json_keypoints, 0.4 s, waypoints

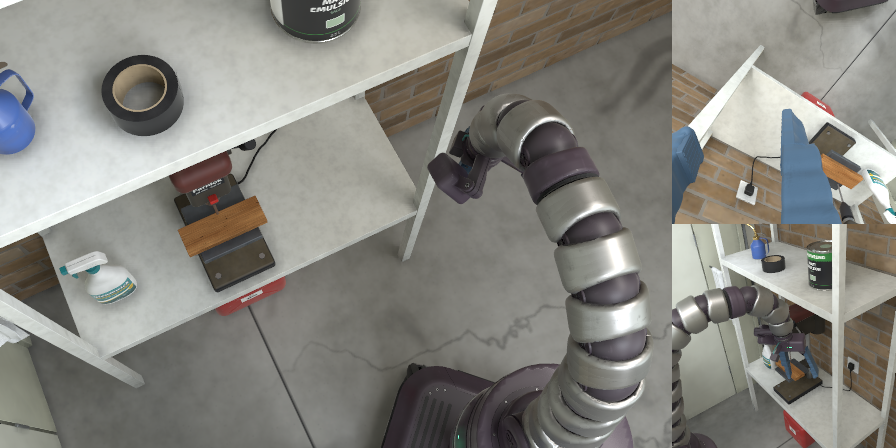R 320 -370 1054, 10 -4 -99, 3 100 -4, 84. Camera 367 215 2319, 10 -32 -94, -95 -32 1
{"arm": {"points": [307.2, -364.5, 1172.8, 317.9, -421.6, 1055.6, 321.3, -317.7, 1051.5]}}

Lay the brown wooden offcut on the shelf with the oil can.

{"arm": {"points": [370.5, -292.1, 1105.0, 404.6, -355.2, 997.9, 415.0, -262.3, 987.7]}}
